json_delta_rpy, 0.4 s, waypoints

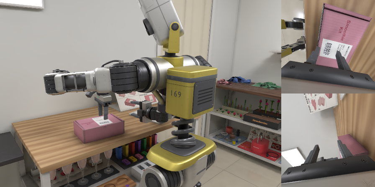R 370 -94 136, 100 4 -5, -5 0 -100, 60. L 428 68 116, 3 -1 -100, 99 -12 3, 53. Base. Camera -508 647 505, 72 -65 -24, -67 -74 1

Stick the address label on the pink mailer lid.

{"right": {"position": {"x": 0.1, "y": 0.1, "z": -0.1}}, "left": {"position": {"x": 18.5, "y": 71.5, "z": 43.0}, "rotation": {"roll": 0.1, "pitch": 0.0, "yaw": 0.1}, "grip": 0.72}}
